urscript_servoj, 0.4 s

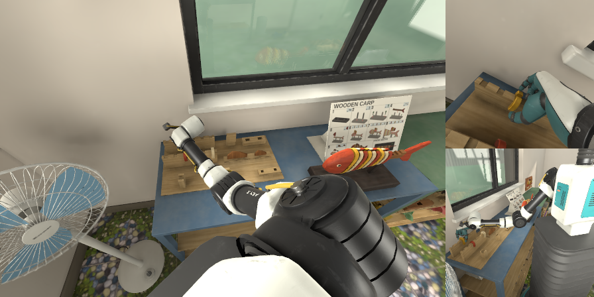R joints 31 9 62 -4 -53 38, 635 -342 94, 18 15 -97, 83 -56 7, 38, tips 15 10 125, 15 83 126, 6 43 75, -10 40 66, -21 39 60. Torso joints 440. Base. Head -43 49. Camera 50 -57 740, 48 -45 -76, -68 -73 0
servoj([0.5487, 0.1620, 1.0902, -0.0766, -0.9209, 0.6553])
rq_move(155)
set_thumb([0.015, 0.010, 0.125])
set_index([0.015, 0.083, 0.126])
set_middle([0.006, 0.043, 0.075])
set_ring([-0.010, 0.040, 0.066])
set_little([-0.021, 0.039, 0.060])
set_torso([0.440])
set_base([0.000, 0.000, 0.0000])
set_head([-0.7504, 0.8551])

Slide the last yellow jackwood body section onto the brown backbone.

servoj([0.5943, 0.1666, 1.0091, -0.0348, -0.9432, 0.6342])
rq_move(176)
set_thumb([0.015, 0.015, 0.125])
set_index([0.015, 0.075, 0.126])
set_ring([-0.011, 0.040, 0.066])
set_little([-0.022, 0.039, 0.060])
set_base([0.000, 0.000, 0.0004])
